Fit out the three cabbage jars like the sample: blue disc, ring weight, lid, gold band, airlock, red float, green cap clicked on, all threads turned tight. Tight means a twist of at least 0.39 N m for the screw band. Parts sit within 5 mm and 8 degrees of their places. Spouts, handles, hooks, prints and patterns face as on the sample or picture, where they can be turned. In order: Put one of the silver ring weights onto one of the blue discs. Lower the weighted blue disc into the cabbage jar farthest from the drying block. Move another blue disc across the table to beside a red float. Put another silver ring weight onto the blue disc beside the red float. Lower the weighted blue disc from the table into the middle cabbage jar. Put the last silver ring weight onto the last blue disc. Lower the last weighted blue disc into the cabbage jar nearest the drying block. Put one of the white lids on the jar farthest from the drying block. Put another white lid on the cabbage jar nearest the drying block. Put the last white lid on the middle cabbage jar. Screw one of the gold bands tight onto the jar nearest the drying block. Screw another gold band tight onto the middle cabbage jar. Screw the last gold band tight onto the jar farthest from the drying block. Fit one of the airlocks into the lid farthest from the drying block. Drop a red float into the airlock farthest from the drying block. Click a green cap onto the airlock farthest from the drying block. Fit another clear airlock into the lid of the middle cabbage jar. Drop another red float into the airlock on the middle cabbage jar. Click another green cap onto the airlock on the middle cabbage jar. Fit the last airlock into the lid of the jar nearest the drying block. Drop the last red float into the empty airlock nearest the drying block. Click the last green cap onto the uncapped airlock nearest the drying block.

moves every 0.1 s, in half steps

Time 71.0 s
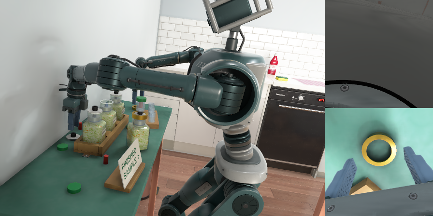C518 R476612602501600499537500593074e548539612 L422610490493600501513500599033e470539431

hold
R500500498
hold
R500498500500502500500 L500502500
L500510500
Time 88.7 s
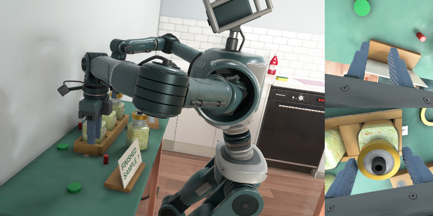C518 R455586537500600500491500600070e509526590 L460587421500600501512499599030e503528359

R500500500500394500500
R500500500502432500500
hold
R500500500500496500500
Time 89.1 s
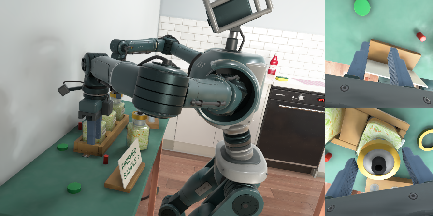C518 R455586537500600501452499588070e508528591 L460587421500600501512499599030e503528359

R500500500500500500460
R500500500500500500460
R500500500500500500460
R500500500500500500490
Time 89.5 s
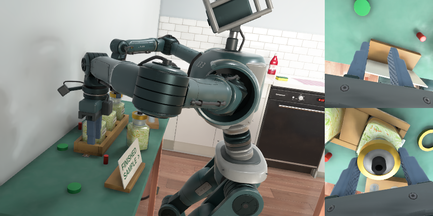C518 R455586537500600500452500588059e508528591 L460587421500600501512499599030e503528359

R500500500500508500490
R500500500500544500490e500492498
R500500500500584500500
R498500500500604500500
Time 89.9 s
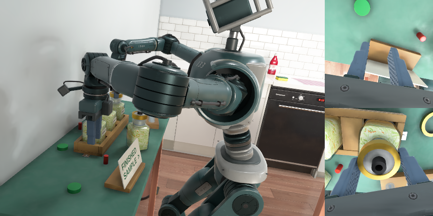C518 R455586537500600501490499599059e508527590 L460587421500600501512499599030e503528359

R498500500500608500500e500492498
R500500500500610500500
R500500500500610502500e502488498
R500500500500610502500
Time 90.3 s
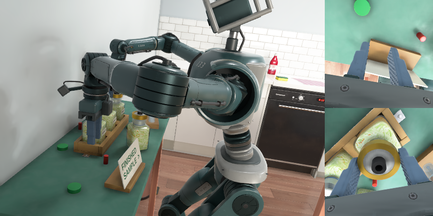C518 R456586537501600501563499578059e508525590 L460587421500600501512499599030e503528359

R498500500500608502500
R498500500500608502500e502488498
R498500500500610502500
R498500500500610502500
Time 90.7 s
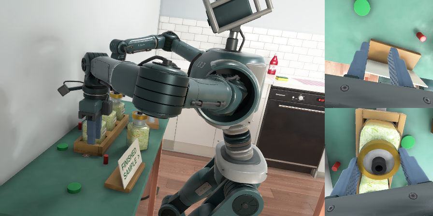C518 R456587537501600500599499511059e509523589 L460587421500600501512499599030e503528359

R498500500500608502500
R498500500502608502500e502484496
R498500500502610502500
R498500500502612502500
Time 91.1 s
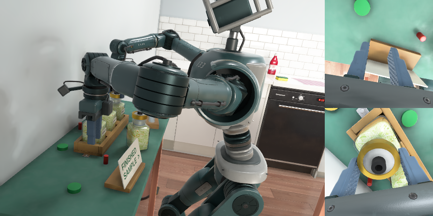C518 R455587537500600501581500442059e509521589 L460587421500600501512499599030e503528359

R498500502500610502500
R500500502500578500500
R502500502500540502500
hold
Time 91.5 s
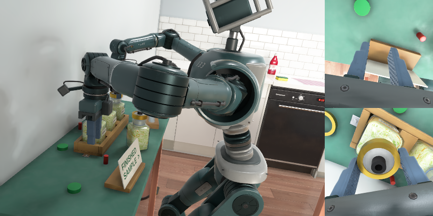C518 R455587537500600500553500415059e509520589 L460587421500600501512499599030e503528359

R500500502500512500500
hold
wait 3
R500500502500510500511
hold
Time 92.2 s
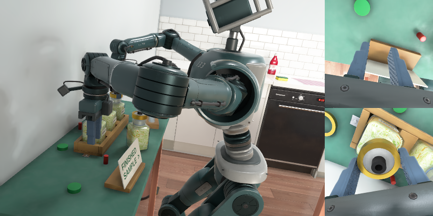C518 R455587537500600500552500414064e509520589 L460587421500600501512499599030e503528359

hold
R500500498
hold
hold
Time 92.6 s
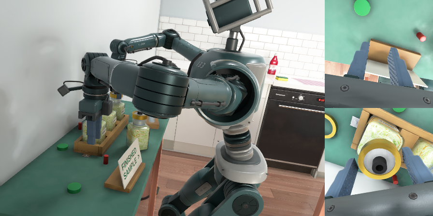C518 R455587537500600500549500413069e509520589 L460587421500600501512499599030e503528359

hold
R500488500
R500472500
R500452506500492500500e508474497
R499446512500480500505e512476501
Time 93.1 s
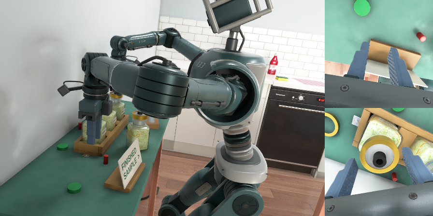C518 R455581538500600500551500414069e510517589 L460587421500600501512499599030e503528359

R496458528500458500500
R495480542500438498500
R494500548500426498500
R494512548500422500500
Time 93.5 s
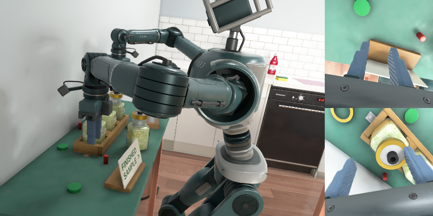C518 R454576545501600500580500440074e513518592 L460587421500600501512499599030e503528359

R492520550500422500500
R492524550500424500500
R494532550500424500500e513516515
R494538550500422500500e513518515
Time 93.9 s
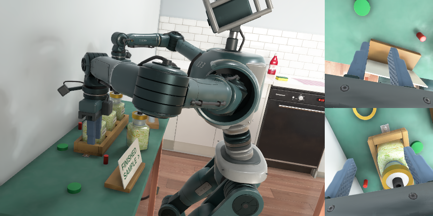C518 R453581555501600500600499491074e516523596 L460587421500600501512499599030e503528359

R494546550500422500500
R494556550500422500500
R494570548500424500500
R495582546500428500500
